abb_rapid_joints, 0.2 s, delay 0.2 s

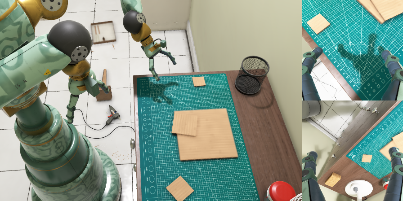R joints 116 13 -87 89 113 -98 -12, 356 34 266, 0 0 -100, 0 100 0, 83, tips 0 -50 96, 0 49 97. L joints 32 109 -65 136 -162 30 -7, 312 342 73, 70 2 -71, 3 -100 0, 72, tips 0 42 97, 0 -41 97. Torso joints 469. Camera 678 -136 763, -38 43 -82, 75 66 0
T_ROB_R: MoveAbsJ [115.8,13.2,-87.4,88.8,112.9,-98.2,-12.3], vmax, fine, tool0;
T_ROB_R: g_MoveTo 83.2;
T_ROB_R: Set_thumb [0.0,-49.5,96.5];
T_ROB_R: Set_index [0.0,49.0,96.9];
T_ROB_L: MoveAbsJ [32.3,108.6,-65.2,135.7,-162.1,29.9,-7.0], vmax, fine, tool0;
T_ROB_L: g_MoveTo 71.9;
T_ROB_L: Set_thumb [0.0,41.6,96.8];
T_ROB_L: Set_index [0.0,-41.2,96.5];
Set_torso [468.7];

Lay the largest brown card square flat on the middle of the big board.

T_ROB_R: MoveAbsJ [115.8,13.2,-87.4,88.8,112.8,-98.1,-12.3], vmax, fine, tool0;
T_ROB_L: MoveAbsJ [27.9,94.7,-48.4,135.0,-141.1,53.6,-17.4], vmax, fine, tool0;
T_ROB_L: g_MoveTo 72.1;
T_ROB_L: Set_thumb [0.0,41.7,96.8];
T_ROB_L: Set_index [0.0,-41.1,96.8];
